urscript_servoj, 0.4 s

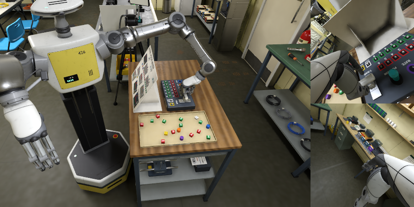R joints 79 66 -37 102 -107 98 -133, 606 -222 423, 0 0 -100, 100 0 0, 104, tips 9 -10 133, 25 112 135, 7 113 135, -11 113 131. L joints 53 99 -91 82 -40 80 39, 393 560 109, 1 1 -100, 44 90 1, 21, tips 14 -25 134, 17 -76 135, 7 -48 73, -11 -44 66. Torso joints 789. Base. Camera 1033 -152 899, -59 43 -69, 57 82 3
servoj([1.3791, 1.1482, -0.6438, 1.7760, -1.8655, 1.7141, -2.3165]) # right
rq_move(0) # right
set_thumb([0.009, -0.010, 0.133]) # right
set_index([0.025, 0.112, 0.135]) # right
set_middle([0.007, 0.113, 0.135]) # right
set_ring([-0.011, 0.113, 0.131]) # right
servoj([0.9279, 1.7231, -1.5878, 1.4248, -0.7038, 1.3933, 0.6893]) # left
rq_move(204) # left
set_thumb([0.014, -0.025, 0.134]) # left
set_index([0.017, -0.076, 0.135]) # left
set_middle([0.007, -0.048, 0.073]) # left
set_ring([-0.011, -0.044, 0.066]) # left
set_torso([0.789])
set_base([0.000, 0.000, 0.0000])

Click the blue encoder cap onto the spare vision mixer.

servoj([1.3794, 1.1474, -0.6444, 1.7749, -1.8661, 1.7139, -2.3169]) # right
servoj([0.9483, 1.6997, -1.5645, 1.3642, -0.6225, 1.3654, 0.8526]) # left
rq_move(191) # left
set_thumb([0.014, -0.022, 0.134]) # left
set_index([0.016, -0.079, 0.135]) # left
set_middle([0.007, -0.048, 0.080]) # left
set_ring([-0.011, -0.044, 0.070]) # left
set_base([0.000, 0.000, -0.0002])
